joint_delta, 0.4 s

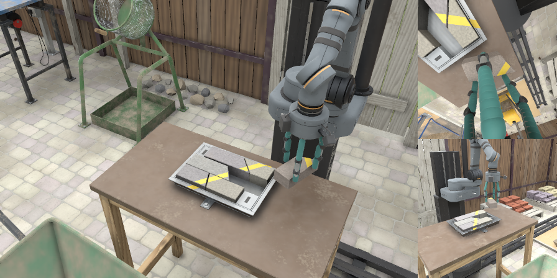R joints -50 52 0 133 -15 55 65, 390 112 110, 0 -1 -100, -99 -16 0, 80. Torso joints 673. Camera 1208 308 853, -67 -41 -62, -51 86 -2

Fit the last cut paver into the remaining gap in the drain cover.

R601483507490491505031491
